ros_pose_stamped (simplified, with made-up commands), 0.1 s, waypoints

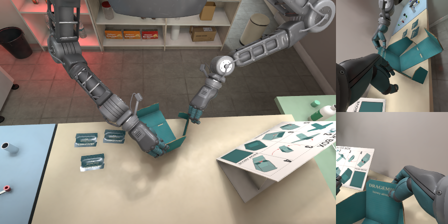R 442 4 136, 9 62 -78, 88 31 36, 0, tips 16 42 122, 19 55 125, 4 53 124, -13 51 121. L 313 151 117, 29 7 -96, -63 77 -13, 29, tips 15 -25 124, 21 -68 125, 4 -70 125, -12 -70 122. Camera 660 -44 745, -51 10 -86, 9 99 7
right_pose: {position: {x: 0.4416, y: 0.0038, z: 0.1358}, orientation: {x: -0.500, y: -0.799, z: -0.307, w: 0.133}}
right_gripper: {position: 0.0000}
right_thumb: {thumb_x: 0.0157, thumb_y: 0.0420, thumb_z: 0.1222}
right_index: {index_x: 0.0195, index_y: 0.0555, index_z: 0.1253}
right_middle: {middle_x: 0.0038, middle_y: 0.0526, middle_z: 0.1241}
right_ring: {ring_x: -0.0127, ring_y: 0.0508, ring_z: 0.1214}
left_pose: {position: {x: 0.3132, y: 0.1514, z: 0.1168}, orientation: {x: -0.339, y: 0.929, z: -0.018, w: 0.147}}
left_gripper: {position: 0.0291}
left_thumb: {thumb_x: 0.0151, thumb_y: -0.0250, thumb_z: 0.1240}
left_index: {index_x: 0.0208, index_y: -0.0681, index_z: 0.1254}
left_middle: {middle_x: 0.0039, middle_y: -0.0701, middle_z: 0.1253}
left_ring: {ring_x: -0.0123, ring_y: -0.0697, ring_z: 0.1217}

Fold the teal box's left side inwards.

right_pose: {position: {x: 0.4383, y: 0.0018, z: 0.1273}, orientation: {x: -0.502, y: -0.800, z: -0.302, w: 0.133}}
right_thumb: {thumb_x: 0.0110, thumb_y: 0.0551, thumb_z: 0.1164}
right_index: {index_x: 0.0196, index_y: 0.0413, index_z: 0.1195}
right_middle: {middle_x: 0.0049, middle_y: 0.0454, middle_z: 0.1207}
right_ring: {ring_x: -0.0119, ring_y: 0.0503, ring_z: 0.1211}
left_pose: {position: {x: 0.3110, y: 0.1577, z: 0.0866}, orientation: {x: -0.407, y: 0.904, z: -0.028, w: 0.124}}
left_thumb: {thumb_x: 0.0150, thumb_y: -0.0242, thumb_z: 0.1245}
left_index: {index_x: 0.0209, index_y: -0.0694, index_z: 0.1259}
left_middle: {middle_x: 0.0039, middle_y: -0.0706, middle_z: 0.1254}
left_ring: {ring_x: -0.0123, ring_y: -0.0695, ring_z: 0.1217}
